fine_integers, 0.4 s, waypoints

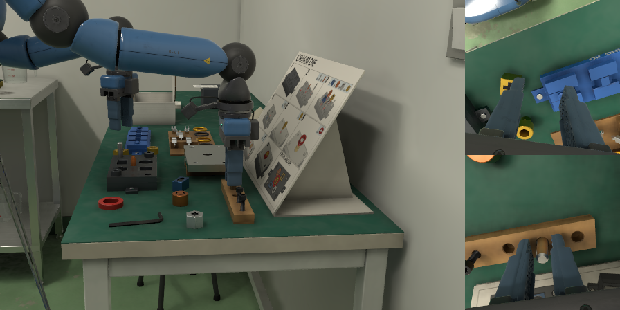R 621 -174 42, 1 0 -100, -1 100 0, 22. L 378 171 78, 1 0 -100, 50 86 1, 41. Base. Camera 489 -1188 361, 12 96 -26, 99 -12 2
62089,-17413,4161,-100,31361,-15,2238,37816,17136,7797,8150,30290,100,4051,0,0,0

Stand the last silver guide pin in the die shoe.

62111,-17412,4019,-100,31337,-12,38,37800,17138,7795,8151,30291,100,4051,1,4,2
